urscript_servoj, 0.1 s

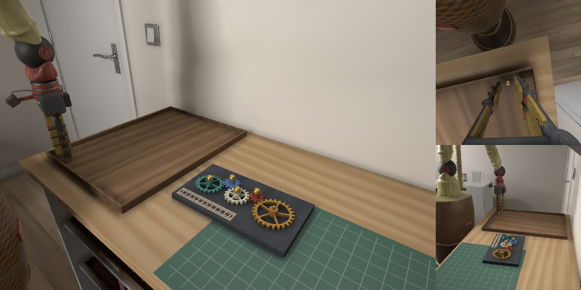R joints -31 0 44 116 0 21 26, 345 190 885, -1 0 -100, -8 100 0, 32. Torso joints 247. Camera 316 -639 1277, 51 72 -48, 82 -57 0
servoj([-0.5416, -0.0087, 0.7655, 2.0269, 0.0039, 0.3598, 0.4542])
rq_move(193)
set_torso([0.247])

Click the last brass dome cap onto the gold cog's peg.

servoj([-0.5428, 0.0145, 0.7851, 2.0147, 0.0039, 0.3282, 0.4551])
